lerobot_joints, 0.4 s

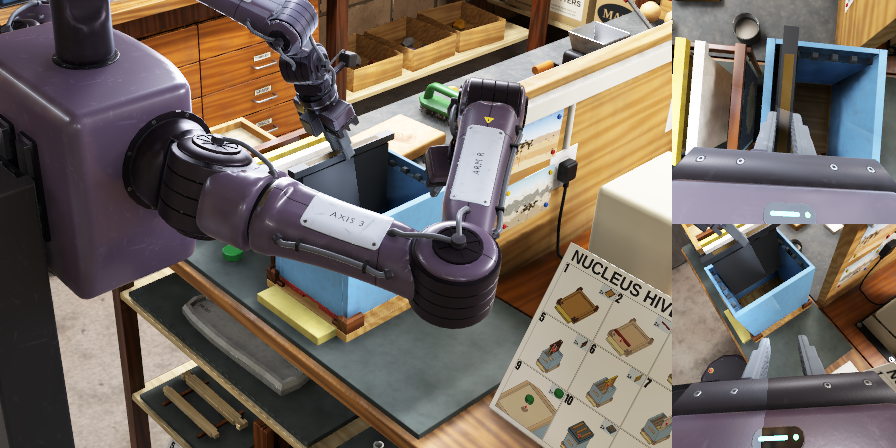R joints 73 68 -62 109 -65 11 -107, 531 -188 370, 32 56 -76, 87 -50 0, 35. L joints 112 29 -124 96 -55 -6 -23, 603 139 275, 42 0 -91, 1 -100 1, 18. Torso joints 933. Base. Camera -483 -1093 1148, 56 64 -53, 76 -65 2
{"right_j1.pos": 72.6, "right_j2.pos": 67.6, "right_j3.pos": -61.6, "right_j4.pos": 109.0, "right_j5.pos": -65.4, "right_j6.pos": 11.1, "right_j7.pos": -107.2, "right_grip.pos": 32, "left_j1.pos": 112.3, "left_j2.pos": 28.9, "left_j3.pos": -124.2, "left_j4.pos": 95.9, "left_j5.pos": -54.6, "left_j6.pos": -6.1, "left_j7.pos": -23.2, "left_grip.pos": 17, "t1.pos": 932.7, "forward.pos": 0.0, "left.pos": 0.0, "turn_left.pos": 0.0}

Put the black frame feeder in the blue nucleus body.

{"right_j1.pos": 72.6, "right_j2.pos": 67.7, "right_j3.pos": -61.6, "right_j4.pos": 109.0, "right_j5.pos": -65.4, "right_j6.pos": 11.1, "right_j7.pos": -107.2, "right_grip.pos": 32, "left_j1.pos": 108.3, "left_j2.pos": 29.3, "left_j3.pos": -123.0, "left_j4.pos": 95.0, "left_j5.pos": -53.9, "left_j6.pos": -9.0, "left_j7.pos": -24.7, "left_grip.pos": 0, "t1.pos": 932.9, "forward.pos": 0.0, "left.pos": -0.1, "turn_left.pos": 0.0}
